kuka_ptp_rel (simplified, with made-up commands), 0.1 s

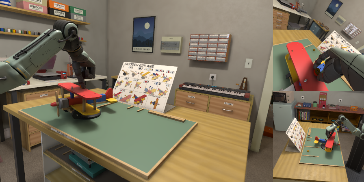R joints 61 0 129 11 -93 -14, 347 -352 170, 1 0 -100, 74 -67 1, 0, tips 3 45 148, 36 70 149, 8 54 85, -14 50 75. Torso joints 755. Base. Camera -495 -254 332, 89 -40 -22, -40 -91 5

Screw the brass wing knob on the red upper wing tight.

SET_thumb({thumb_x 1.4, thumb_y -1.8, thumb_z 0.5})
SET_index({index_x -0.2, index_y 1.2, index_z 0.3})
